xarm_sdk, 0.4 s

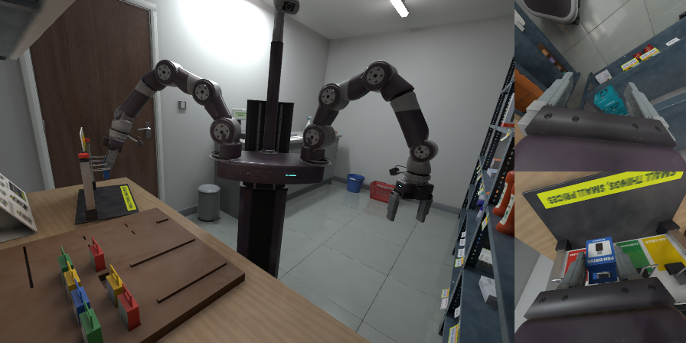R 6 -688 149, 19 -31 -93, 85 52 0, 51. L 322 432 116, 0 0 -100, 0 100 0, 94. Base. Camera 989 -123 438, -96 7 -28, 5 100 7
right.set_servo_cartesian([6.5, -687.7, 149.1, 179.7, 21.3, 121.5])
right.set_gripper_position(458)
left.set_servo_cartesian([321.7, 431.7, 115.9, -180.0, -0.1, 180.0])
left.set_gripper_position(850)
base.move(0.0, 0.0, 0.0)

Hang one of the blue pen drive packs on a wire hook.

right.set_servo_cartesian([21.2, -711.0, 146.5, 179.8, 21.5, 121.5])
right.set_gripper_position(415)
left.set_servo_cartesian([321.7, 431.6, 116.0, -179.9, -0.1, 180.0])
base.move(0.3, 0.1, 0.0)
